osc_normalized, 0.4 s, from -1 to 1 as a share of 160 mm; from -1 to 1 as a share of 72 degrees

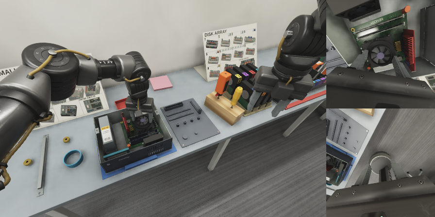R 430 -309 308, 0 0 -100, -41 -91 0, 56. L 605 69 73, 0 0 -100, 19 98 0, 70. Base. Head -3 47. Camera 130 -4 648, 68 -4 -73, -5 -100 0

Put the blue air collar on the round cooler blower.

[0.000, 0.000, 0.000, 0.000, 0.000, 0.000, -0.01, 0.003, 0.006, 0.059, 0.000, -0.001, 0.002, -0.27, 0.000, 0.000, 0.000, 0.000, 0.000]
